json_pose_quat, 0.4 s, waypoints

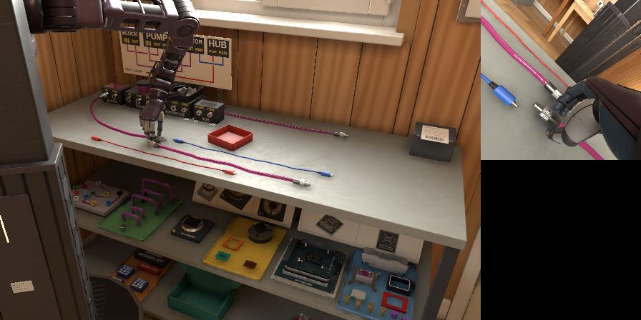R 263 -355 19, 0 0 -100, -82 57 0, 23, tips 12 21 104, 20 57 105, 5 57 105, -8 34 55, -18 33 50. Base. Camera -986 -335 592, 85 -21 -48, -23 -97 2
{"arm": {"position": [0.263, -0.355, 0.019], "rotation": [0.001, 0.466, -0.885, 0.001], "gripper": 0.023, "thumb": [0.012, 0.021, 0.104], "index": [0.020, 0.057, 0.105], "middle": [0.005, 0.057, 0.105], "ring": [-0.008, 0.034, 0.055], "little": [-0.018, 0.033, 0.050]}, "base": [0.000, 0.000, 0.000]}

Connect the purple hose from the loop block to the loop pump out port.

{"arm": {"position": [0.264, -0.355, 0.013], "rotation": [0.002, 0.470, -0.883, -0.001], "gripper": 0.012, "thumb": [0.013, 0.027, 0.104], "index": [0.020, 0.051, 0.105], "middle": [0.005, 0.049, 0.105]}, "base": [0.000, 0.000, -0.001]}
